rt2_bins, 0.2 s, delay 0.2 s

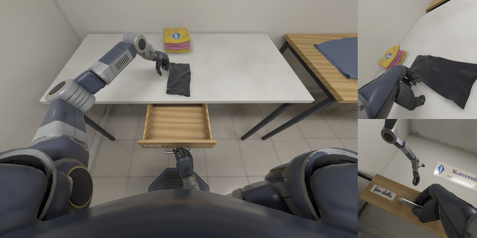R 265 17 717, 82 37 -44, 47 1 88, 0, tips 15 41 123, 23 52 125, 4 46 122, -12 47 122, -28 49 109. L 683 89 886, 2 -2 -100, -82 57 -3, 36, tips 15 -21 124, 21 -72 125, 4 -72 125, -13 -72 122, -27 -75 110. Base. Head 0 60. Camera 100 1 1347, 50 0 -87, 0 -100 0

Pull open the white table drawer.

0 125 128 128 128 128 128 255 128 128 128 128 128 128 128 128 128 128 128 128 128 128 128 128 128 128 128 128 128 159 128 128 128 128 128 128 128 128 128 128 128 128 128 128 128 128 128 128 128 128
